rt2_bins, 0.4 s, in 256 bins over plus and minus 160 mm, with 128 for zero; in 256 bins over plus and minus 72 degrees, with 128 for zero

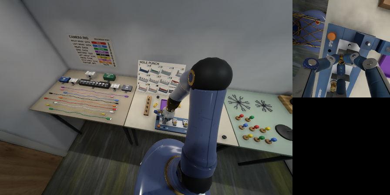R 377 89 76, -8 9 -99, 96 -25 -10, 9, tips 0 -12 146, 11 6 146, -11 6 146. Base. Camera 14 164 790, 61 11 -79, 18 -98 0

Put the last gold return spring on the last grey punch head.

0 128 128 128 128 128 129 229 128 122 130 134 131 130 121 132 131 128 128 128
